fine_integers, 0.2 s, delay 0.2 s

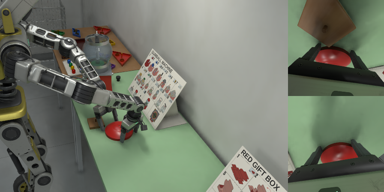R 506 -322 15, -9 16 -98, -87 -49 0, 93. L 440 -206 15, 18 -31 -94, 87 50 0, 93. Base. Camera 77 -1436 1024, 34 77 -54, 93 -38 5
50632,-32211,1515,-26185,15316,2428,9314,43996,-20557,1495,14106,24392,-2587,9298,0,0,0

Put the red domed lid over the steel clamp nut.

50181,-31034,6356,-26118,15196,2715,9171,44147,-20479,6405,14046,24232,-2779,9157,1,2,0
